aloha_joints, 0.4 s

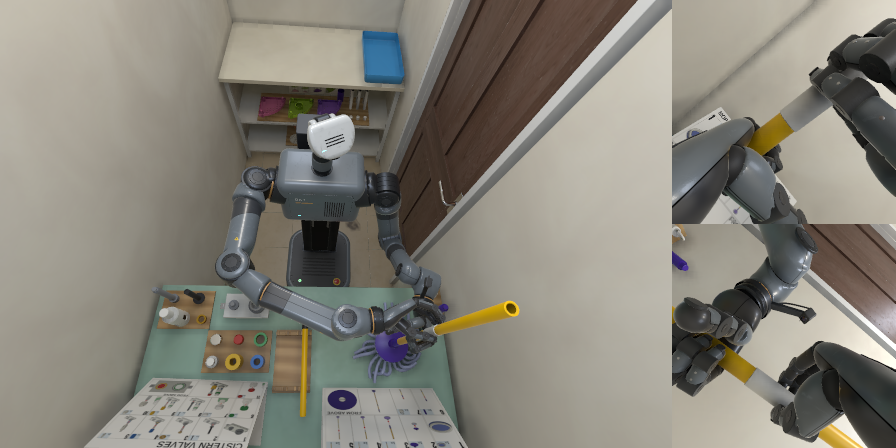R joints 90 26 -71 77 -4 26 7, 543 294 1321, 54 84 0, -84 54 -1, 16, tips 16 32 123, 25 65 124, 6 65 125, -14 64 121. L joints 7 14 11 135 36 -53 81, 579 241 1217, 57 -82 1, -82 -57 -1, 33, tips 17 9 123, 24 -39 67, 6 -41 64, -13 -37 59. Torso joints 684. Base. Camera 616 6 2051, -44 5 -90, -1 100 6
[0.123, 0.251, 0.190, 2.361, 0.626, -0.929, 1.422, 0.34, 0.017, 0.009, 0.123, 0.024, -0.039, 0.067, 0.006, -0.041, 0.064, -0.013, -0.037, 0.059, 1.576, 0.455, -1.240, 1.336, -0.066, 0.461, 0.115, 0.16, 0.016, 0.032, 0.123, 0.025, 0.065, 0.124, 0.006, 0.065, 0.125, -0.014, 0.064, 0.121, 0.684, 0.000, 0.000, 0.000]

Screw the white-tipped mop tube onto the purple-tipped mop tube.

[0.119, 0.251, 0.193, 2.355, 0.635, -0.922, 1.413, 0.34, 0.016, 0.010, 0.123, 0.024, -0.040, 0.066, 0.006, -0.041, 0.064, -0.013, -0.041, 0.057, 1.603, 0.513, -1.279, 1.546, -0.124, 0.031, 0.220, 0.00, 0.026, 0.081, 0.091, 0.022, 0.033, 0.109, 0.006, 0.046, 0.116, -0.013, 0.056, 0.118, 0.684, 0.000, 0.000, 0.000]
